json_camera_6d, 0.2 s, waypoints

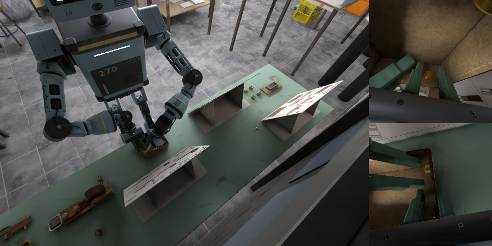R -258 149 1063, 35 87 34, -79 47 -39, 23. L -217 160 1042, -52 77 37, 59 63 -50, 27. Base. Camera 1795, 3 -55 -83
{"right": {"position": [-0.258, 0.149, 1.063], "rotation": [0.502, 0.128, -0.856, -0.791, 0.467, -0.394], "gripper": 0.023}, "left": {"position": [-0.217, 0.160, 1.042], "rotation": [0.616, 0.042, 0.786, 0.593, 0.633, -0.498], "gripper": 0.027}, "base": [0.000, 0.000, 0.000]}

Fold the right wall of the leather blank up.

{"right": {"position": [-0.258, 0.152, 1.075], "rotation": [0.532, 0.149, -0.834, -0.777, 0.478, -0.410], "gripper": 0.014}, "left": {"position": [-0.214, 0.160, 1.042], "rotation": [0.615, 0.037, 0.788, 0.594, 0.635, -0.494], "gripper": 0.027}, "base": [0.001, 0.000, 0.001]}
